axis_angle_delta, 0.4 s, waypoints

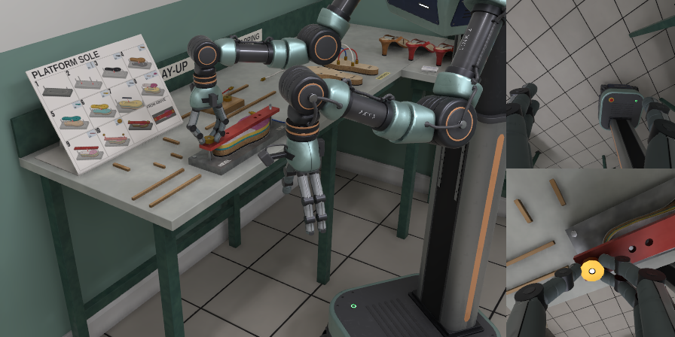R 577 -197 890, 0 0 -100, -97 -26 0, 20, tips 0 -19 146, 12 18 146, -12 19 147. L 528 335 971, 0 0 -100, 0 -100 0, 126, tips 0 75 145, 12 -74 147, -12 -74 147. Base. Camera 913 1260 1584, -27 -84 -47, -95 31 -2

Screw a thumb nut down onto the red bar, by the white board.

right position: -0.1 0.1 0.0; rotation: 0.00 0.00 1.00 42.6; gripper: 2.8; thumb: 0.0 -0.4 0.0; index: 0.0 0.5 0.0; middle: 0.0 0.5 0.0
left rotation: 0.82 -0.57 -0.06 0.1
base: 0.0 0.0 0.0
